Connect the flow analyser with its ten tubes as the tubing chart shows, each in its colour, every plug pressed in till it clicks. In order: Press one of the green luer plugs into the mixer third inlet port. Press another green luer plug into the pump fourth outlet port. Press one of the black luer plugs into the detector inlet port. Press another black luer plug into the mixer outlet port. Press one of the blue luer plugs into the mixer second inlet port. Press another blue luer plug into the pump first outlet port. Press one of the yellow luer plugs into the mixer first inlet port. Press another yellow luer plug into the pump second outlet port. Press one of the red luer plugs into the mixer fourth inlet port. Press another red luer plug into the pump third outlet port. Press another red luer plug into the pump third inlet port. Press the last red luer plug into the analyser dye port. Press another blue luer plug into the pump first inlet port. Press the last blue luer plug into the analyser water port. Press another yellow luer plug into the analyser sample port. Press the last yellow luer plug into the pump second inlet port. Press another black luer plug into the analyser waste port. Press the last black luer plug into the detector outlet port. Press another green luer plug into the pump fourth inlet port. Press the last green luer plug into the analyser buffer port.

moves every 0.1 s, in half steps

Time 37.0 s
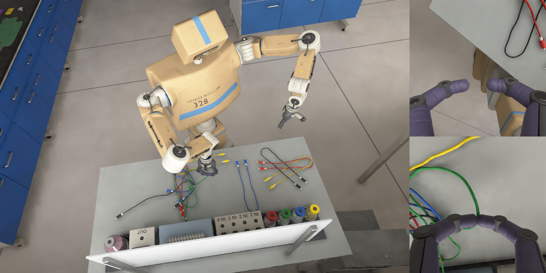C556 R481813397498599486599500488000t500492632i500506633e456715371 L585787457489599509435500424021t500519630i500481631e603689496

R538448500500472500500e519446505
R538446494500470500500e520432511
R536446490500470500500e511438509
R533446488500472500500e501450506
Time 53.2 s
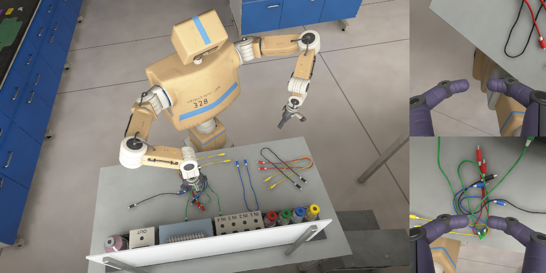C556 R466787371495599513407500462022t500481630i500519630e422691365 L585787457489599509435500424021t500519630i500481631e603690496

hold
hold
B499497498
B495488491
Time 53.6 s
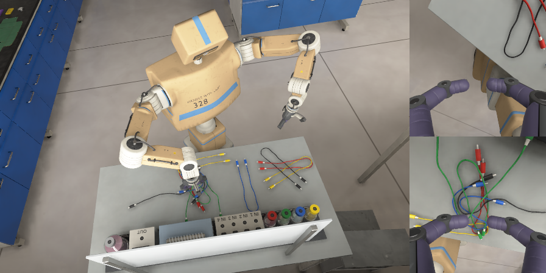C556 R465787371494599513407500463022t500481630i500519630e421691365 L584787456489599509435499424021t500519630i500481631e603690496

B489476483
B483466475
B480459469
B479455467
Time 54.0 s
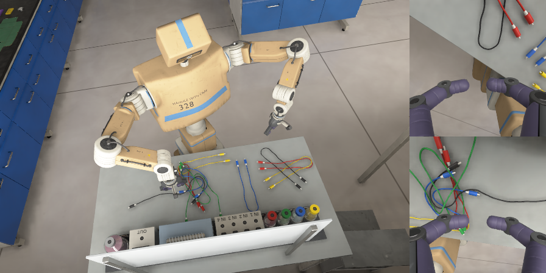C556 R437787370496599514404500471022t500481630i500519630e397691367 L563786444490599509429500430021t500519630i500481631e588689484

B479456468
B481461472
B486470478
R505496504 B491481486
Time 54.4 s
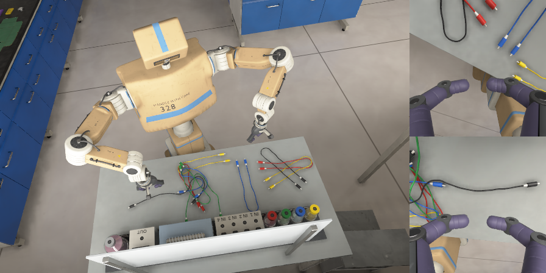C556 R413787370497599514402500478022t500481630i500519630e371691370 L544786435491599510424500435021t500519630i500481631e570690472

hold
hold
hold
hold
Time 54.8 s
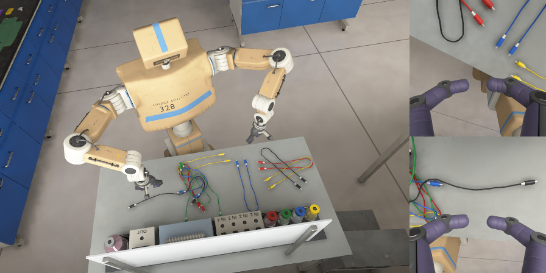C556 R412787370497599514402500479022t500481630i500519630e368691371 L544787434491599510424500435021t500519630i500481631e568690471

hold
hold
hold
hold
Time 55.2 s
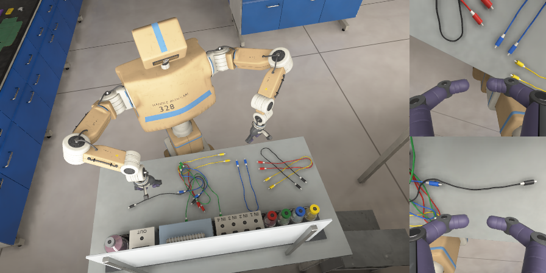C556 R412787370497599514402500479022t500481630i500519630e368691371 L543787434491599510424500435021t500519630i500481631e568690471

R489502501498522503500
R476508498498546506500
R470512496497560508500
R471512495497568508500
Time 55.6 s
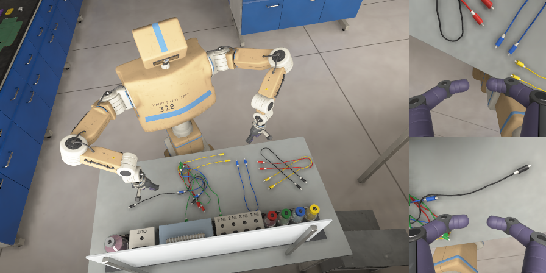C556 R407789369497599513401495514022t500481630i500519630e364693371 L543787434491599510424500435021t500519630i500481631e568690471

R474510497495570509500
R477508497495572509500
R478508498495572509500
R480508499495572509500e490506503
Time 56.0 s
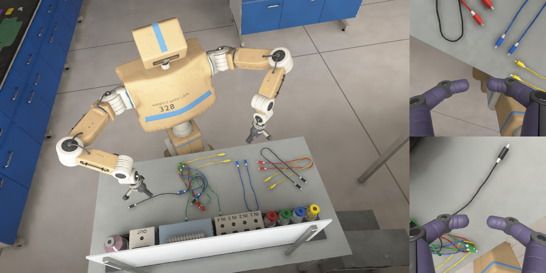C556 R402792368498599512423491564022t500481630i500519630e358697372 L543787434491599510424500435021t500519630i500481631e568690471

R478506498494574508500
R481506498495572506500
R481506498497572508500
R481506498497572508500
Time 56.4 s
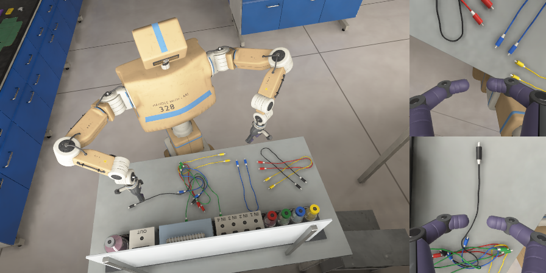C556 R398794367498600509468490594022t500481630i500519630e354699373 L543787434491599510424500435021t500519630i500481631e568690471

R482506501497572508500
R483506499494572508500
R483506499494572508500e496504502
R483506499495572506500
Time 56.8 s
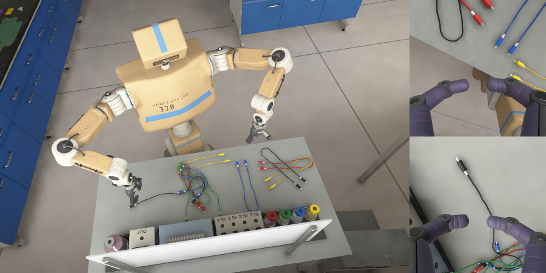C556 R394796366497600507523494597022t500481630i500519630e351701374 L543787434491599510424500435021t500519630i500481631e568690471

R484504500495574506500
R483504499495574506500
R483506499493572505500
R484506498493572505500
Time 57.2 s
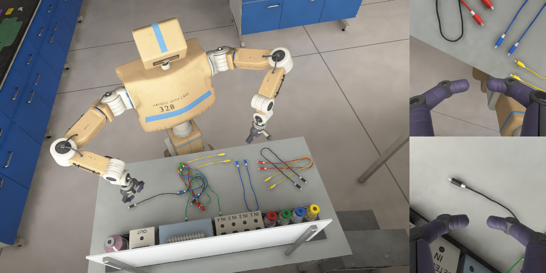C556 R391798365496600505571499571022t500481630i500519630e348703376 L543787434491599510424500435021t500519630i500481631e568690471

R483506499493574505500
R483506499493572505500e496502502
R483506499493572505500
R486506499493572505500
